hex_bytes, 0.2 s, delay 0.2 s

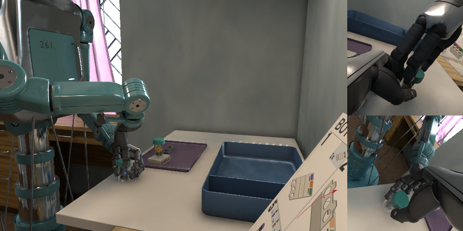R -147 260 753, 1 100 0, -37 1 93, 48, tips 16 15 124, 24 78 125, 6 78 125. L -145 301 756, -4 46 -88, -100 0 4, 25, tips 14 -26 124, 20 -65 125, 4 -67 125. Base. Camera 326, 0 17 99, 100 0 0

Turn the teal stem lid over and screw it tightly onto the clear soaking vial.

80280180C7FE7F478880F800800800800800800800800800800800800800800800E3A800800800800800800800800800800800800
